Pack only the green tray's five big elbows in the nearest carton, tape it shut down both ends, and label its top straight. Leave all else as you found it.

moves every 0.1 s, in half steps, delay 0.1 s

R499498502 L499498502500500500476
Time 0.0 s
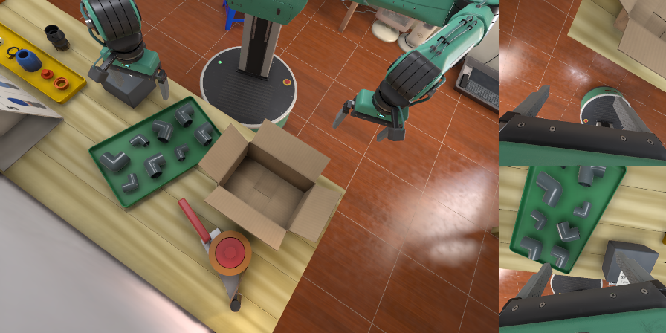C568 R449649359499600500404499527110e405607440 L588647337499600500404499526110e654604402

L496494510501500503500
L490488520502500508460
L483480534504500517460
L476474546507500523460
L471468555506500528460
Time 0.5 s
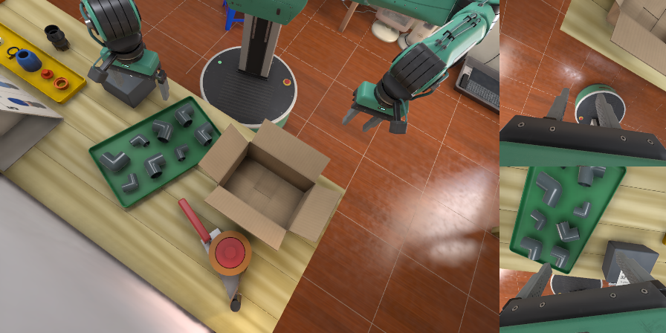C568 R449649359499600500404499527110e405607440 L585644341491600502404490526035e656605403

L468466560507498530474
L468466560510498530500
L470466557508500529500
L476472546506500525500e518508516
L483478534506500518500e513502513
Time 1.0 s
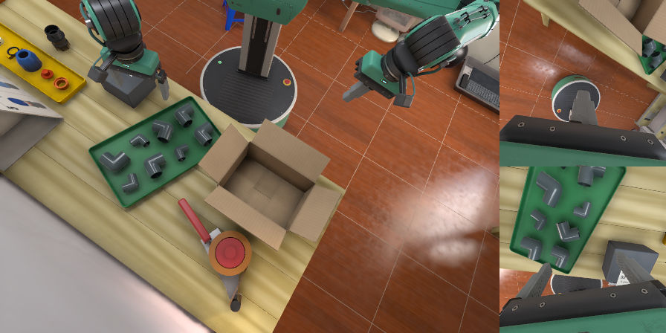C568 R449649359499600500404499527110e405607440 L577636356465593509410464524000e664609409

L489486521504500509500
hold
L498498503
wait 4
L498496503
hold
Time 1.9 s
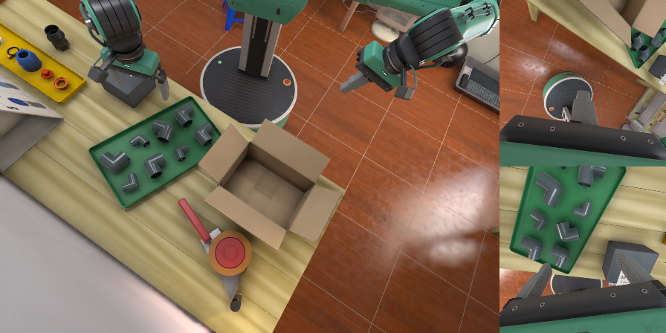C568 R449649359499600500404499527110e405607440 L576634359460591511412458523000e666610411

hold
hold
B502502499
B507508495
B514516490
B521524485
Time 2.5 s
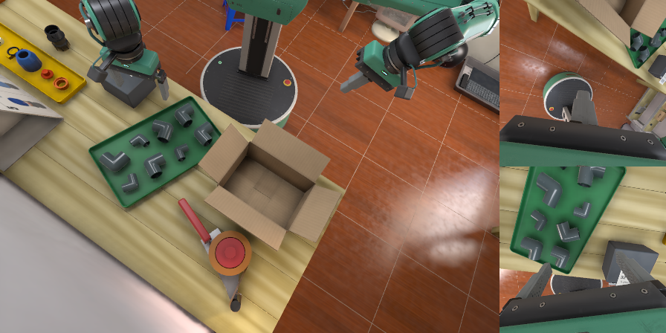C568 R449649358499600500404499527110e406607439 L575633359460591510412458524000e667609409

L504502498 B527530481
B533536477
B537541473
R501498503 B541545470
B544549468
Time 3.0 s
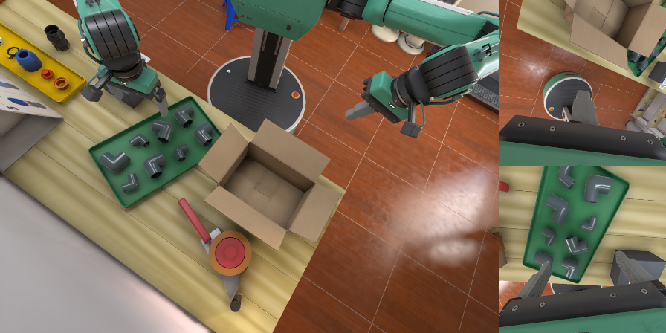C568 R450649346499600500406499534110e413607430 L576633336461591514414458530000e671609380

B547551468
B547551468
B546549468
B543547469
B541544471
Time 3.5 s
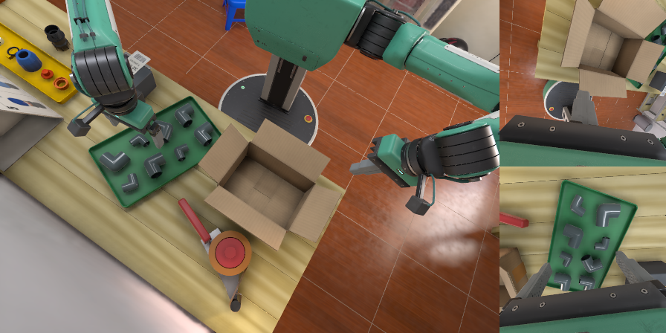C568 R450650326499600500411499545110e423607414 L574634301462591519419458540000e673609334

B537540473
B532535477
B525530481
B519523486
B513515491
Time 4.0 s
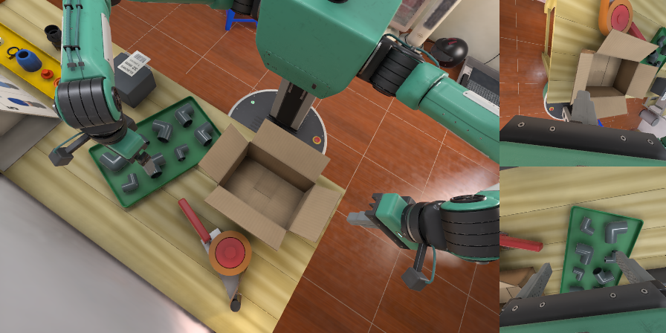C568 R447650311499600500416499554110e429607402 L569634275465591522423458548000e671609298

B506506496
hold
hold
hold
L501502498502500501500
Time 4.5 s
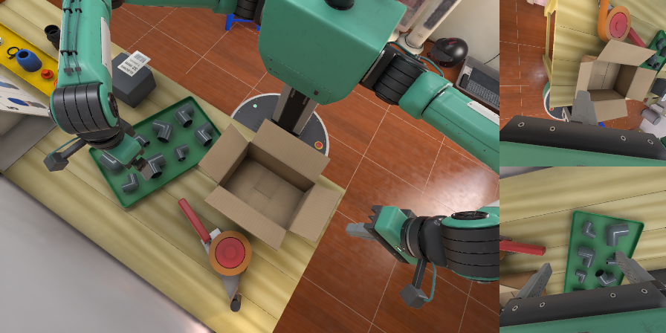C568 R447649310499600500416499555110e430607400 L568633272465591522423458549000e670609292

hold
hold
hold
hold
hold
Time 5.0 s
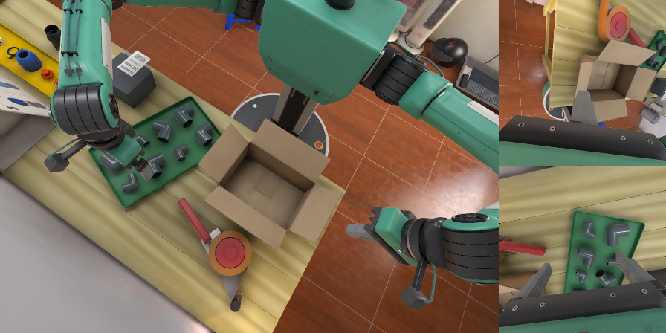C568 R447649309499600500416499555110e430607400 L568634271464591523424458549000e670610292

R514502516500502500492
R528506534500506500476
R547508553500508500500
R559512567500510500484
R567516574500512500500e484498542
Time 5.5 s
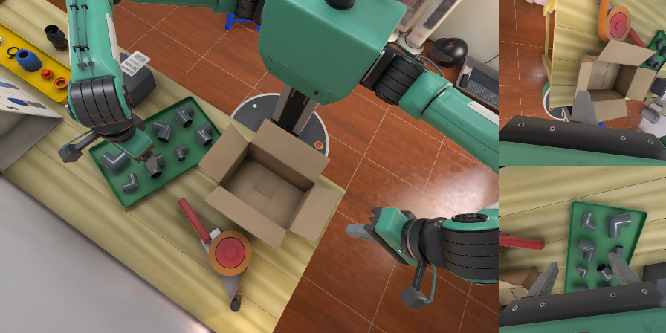C568 R453651315499600500418499558086e428607404 L568634271464591523424458549000e670610292

R570518576501512498483e487494539
R570520576501512498500
R570522576501512498497
R569522575501512498500
R569524575501512498500
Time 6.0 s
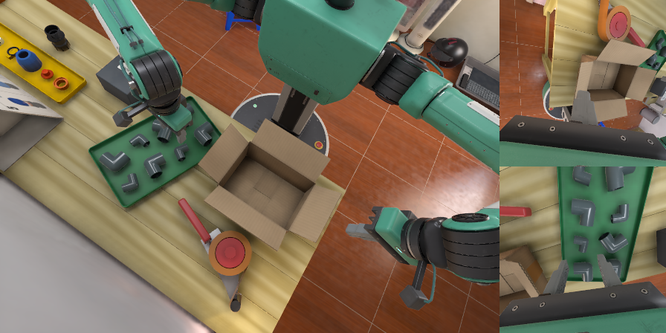C568 R471656335499600500425499566050e424607414 L568634271464591523424458549000e670610292

R566528572501512498500e497496517
R560532566501512498500
R547530550500510500500
R529528532500506500500
R513516517
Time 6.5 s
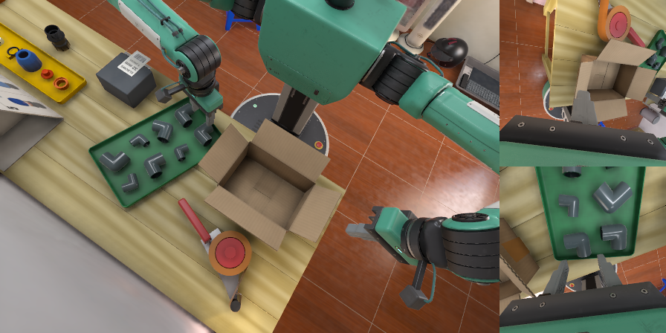C568 R487664352499600500433500574050e423607419 L568634271464591523424458549000e670610292

hold
R501498503
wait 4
R501498503
hold
hold
hold
R501522503
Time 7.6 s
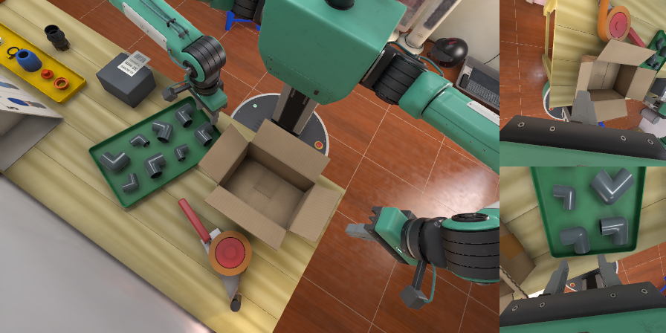C568 R489666354500600500433500575050e423608419 L568634271464591523424458549000e670610292

R501546503
R501562503499500497500
R501566503
R501560503
R501546503e499518490
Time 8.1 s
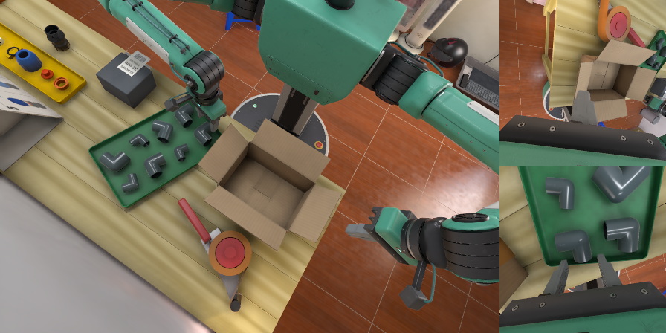C568 R489678354501600500433500575050e422614417 L568634271464591523424458549000e670610292

R501526503
hold
hold
R499498502500502500460
R499498502500502500460
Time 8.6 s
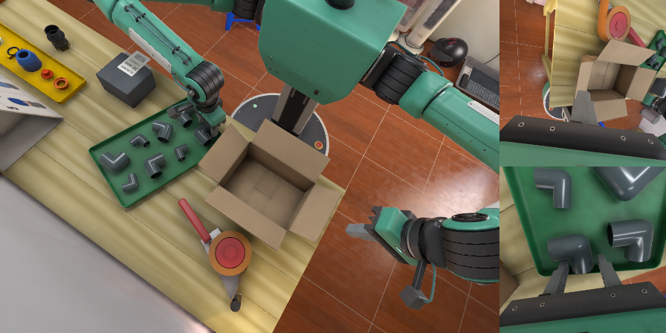C568 R489685354501600500433501575050e421617416 L568634271464591523424458549000e670610292

R500498500500500500460
R502498501500500500490
R501496503500500500490
R501476503500500500490
R499454502500498500500
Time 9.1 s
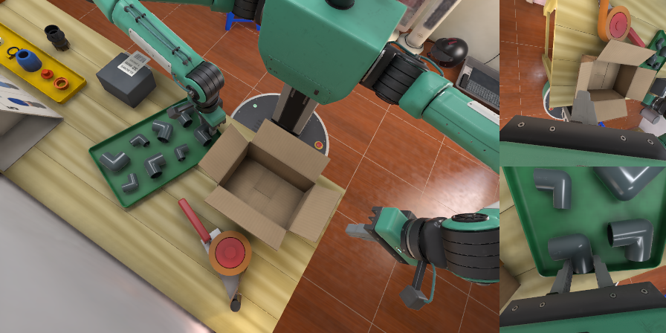C568 R489685354501600500434500575035e421617416 L568634271464591523424458549000e670610292

R500430500500492500500
R502416501500484500500
R503414499500472500500e507464507
R505422496500464500500e510466499
R510426492500462500500
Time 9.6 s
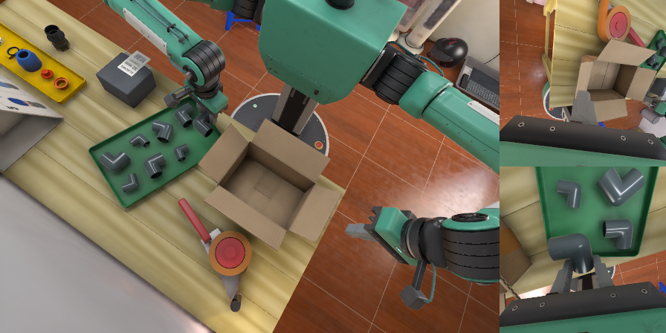C568 R489667353501600500425500566035e423609418 L568634271464591523424458549000e670610292

R514426490500462500500
R517428487500462500500
R520430482500462500500
R527436475498464499500
R533444469498464499500e530472455
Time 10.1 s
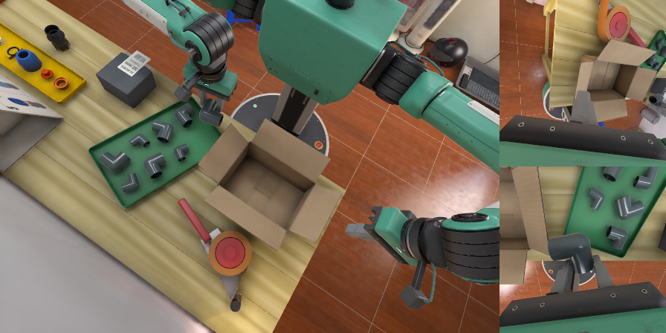C568 R493648350500600501407500536035e427602413 L568634271465591523424458549000e670610292

R540452466499462502500
R545458462499462502500
R548470457498462499500
R550480453498462499500
R551490452500462500500
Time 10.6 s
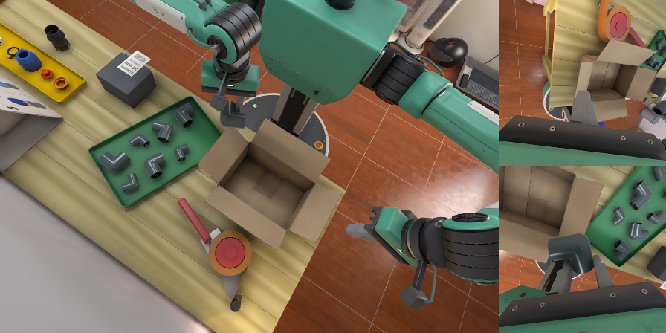C568 R504635339500600501400500501035e435596399 L568634271464591523424458549000e670610292

R554496451500462500500e543500435
R554504451498464499500e542502439
R553510453498464499500
R550516453498462499500
R550520453498462499500
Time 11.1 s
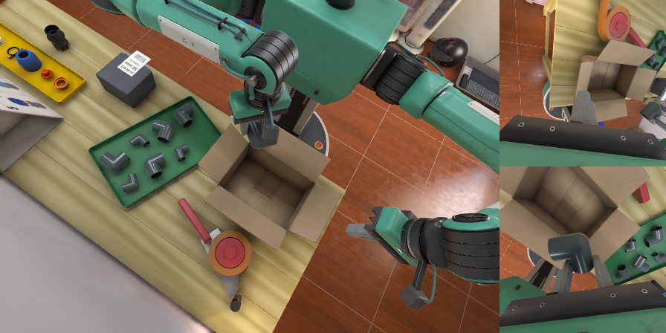C568 R519635326500600501406500467035e447596382 L568634271464591523424458549000e670609292

R550524453498464499500
R551528456498462499500
R550532458498462499500e546520453
R547534458497462501500
R542538463497464501500
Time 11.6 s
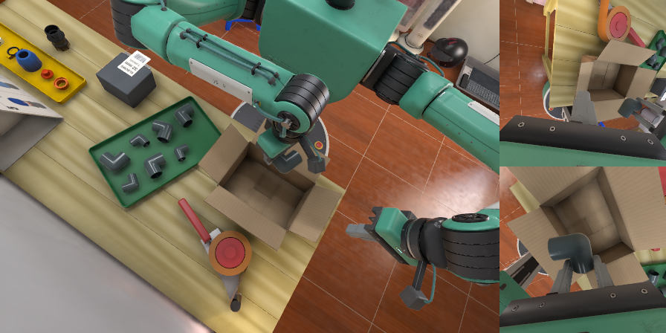C568 R532643312500600501423501436035e459602368 L568634271464591523424458549000e670609292

R537542467498466499500
R527534475498472499500
R518524486500480500500
R508512495500490500500
hold
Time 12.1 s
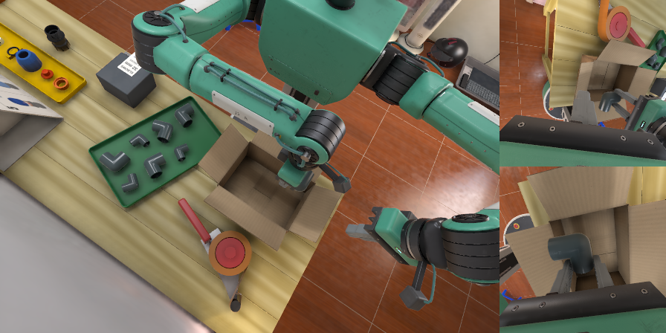C568 R541652304500600501444501417035e468608359 L568634271464591523424458549000e670609292

R499498502498500499500
hold
R501500503
R499514502
R498534499
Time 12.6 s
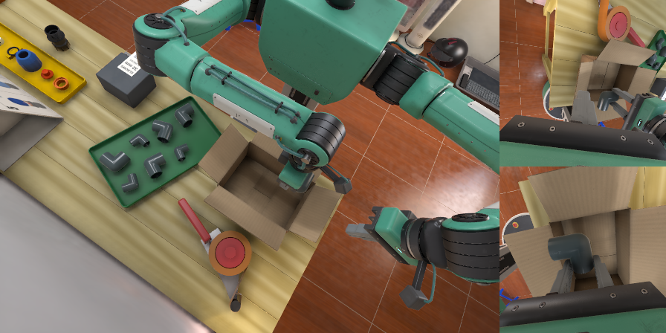C568 R542653303500600500445500416035e468609359 L568634271464591523424458549000e670609292

R495560497e493530496
R496578500498500499500e491538495
R497584501
R499582502
R502566504
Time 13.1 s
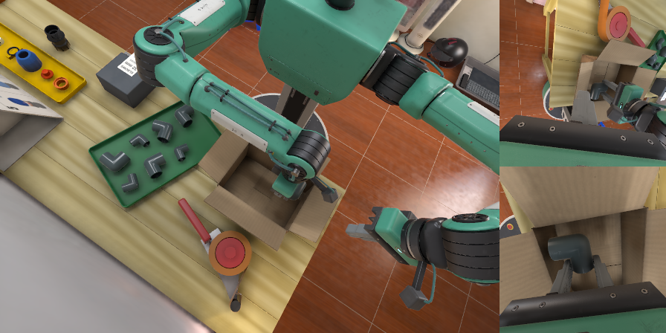C568 R541670302500600500445500416035e466617358 L568634271464591523424458549000e670610292

R507546504
R510532504
R510526506500500500510
R506514506500500500509
R502504504
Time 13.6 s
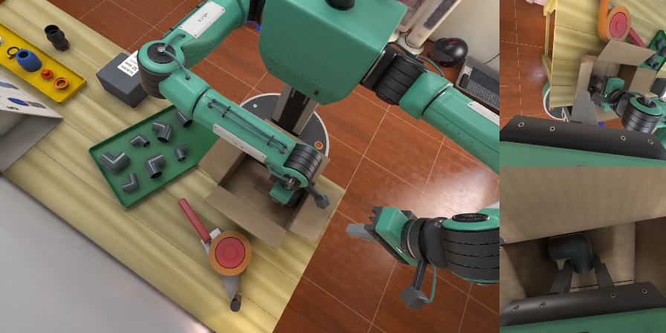C568 R543683303500600500445500416041e467625356 L568634271464591523424458549000e670610292

hold
hold
R499498502
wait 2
R499476502e501480503
R499450502e502468504
R498420503
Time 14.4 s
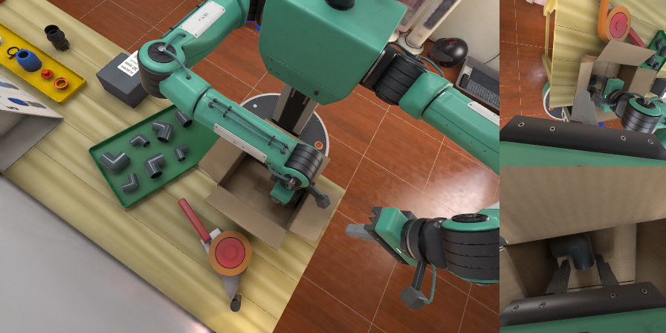C568 R543681303500600500446500416044e467624356 L568634271464591523424458549000e670610292

R492404505500502500500
R463406507500506500500
R430426511500510500503
R406444515500514500500e443474547
R398458517500514500500e436482554
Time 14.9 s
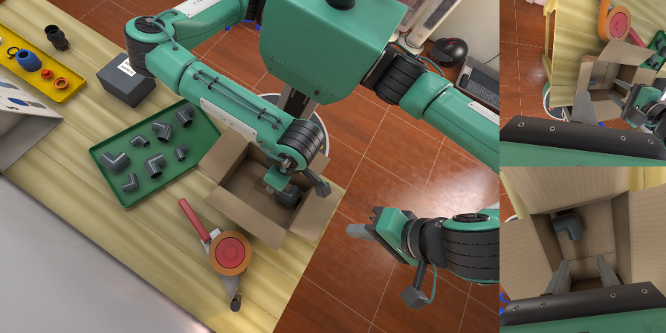C568 R533660304500600500441500419047e462613361 L568634271464591523424458549000e670610292

R395466517500514500500e439490554
R392472518499514502500e440496555
R392476518499514502500e445498555
R392478518500514500503e449500556
R392484518502514501500e452506555
